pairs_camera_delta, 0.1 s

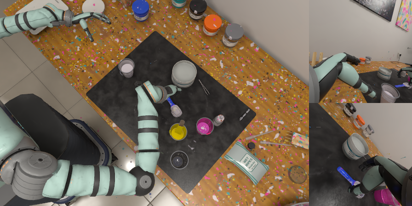R 61 -24 1040, 5 38 93, 85 -50 15, 57, tips 13 4 104, 18 74 105, 3 74 105. L -221 -293 1008, 69 67 26, -71 70 7, 81, tips 13 10 103, 18 -89 104, 3 -89 105. Camera 1808, -1 -30 -95

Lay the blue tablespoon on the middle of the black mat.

R: position x=-13 y=+0 z=-40 rotation rx=-0.1 ry=-0.1 rz=+0.0 grip=+1 thumb thumb_x=+0 thumb_y=-1 thumb_z=+0 index index_x=+0 index_y=+1 index_z=+0 middle middle_x=+0 middle_y=+0 middle_z=+0 | L: position x=+0 y=+0 z=+0
